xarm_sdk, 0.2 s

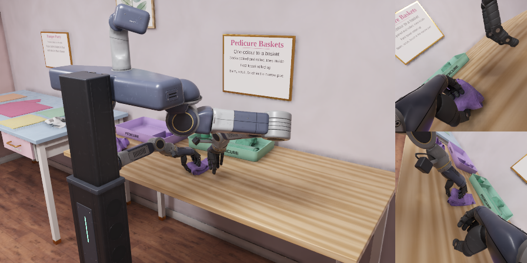R 422 -83 87, -1 1 -100, 68 73 0, 28, tips 15 25 125, 21 68 125, 4 69 125, -13 69 121, -28 71 109. L 497 86 25, 34 -16 -93, -87 32 -37, 37, tips 15 -21 124, 21 -73 125, 4 -73 125, -12 -73 122, -28 -75 109. Base. Camera -741 -921 751, 74 59 -32, 61 -79 -2
right.set_servo_cartesian([422.0, -82.6, 87.1, 180.0, -0.4, 137.0])
right.set_gripper_position(251)
right.move_thumb(14.8, 25.2, 124.6)
right.move_index(20.8, 68.4, 125.0)
right.move_middle(3.8, 68.6, 125.3)
right.move_ring(-12.7, 69.1, 121.2)
right.move_little(-27.7, 70.9, 109.3)
left.set_servo_cartesian([496.9, 86.0, 24.7, -158.3, -1.7, -110.7])
left.set_gripper_position(328)
left.move_thumb(15.4, -21.1, 124.4)
left.move_index(21.0, -72.9, 125.3)
left.move_middle(3.9, -73.5, 125.1)
left.move_ring(-12.3, -73.0, 121.6)
left.move_little(-27.6, -74.8, 109.1)
base.move(0.0, 0.0, 0.0)

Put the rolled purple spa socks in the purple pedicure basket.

right.set_servo_cartesian([421.9, -82.8, 87.3, 180.0, -0.4, 137.0])
right.set_gripper_position(255)
right.move_thumb(14.8, 25.2, 124.7)
right.move_index(20.8, 68.3, 125.0)
right.move_middle(3.7, 68.9, 125.3)
right.move_little(-27.6, 70.6, 109.3)
left.set_servo_cartesian([499.1, 85.0, 24.2, -158.3, -1.7, -110.7])
left.set_gripper_position(261)
left.move_thumb(15.4, -24.5, 124.4)
left.move_index(21.0, -67.9, 125.3)
left.move_middle(3.9, -69.3, 125.1)
left.move_ring(-12.2, -68.0, 121.7)
left.move_little(-27.6, -69.8, 109.1)
base.move(-0.1, 0.0, 0.0)
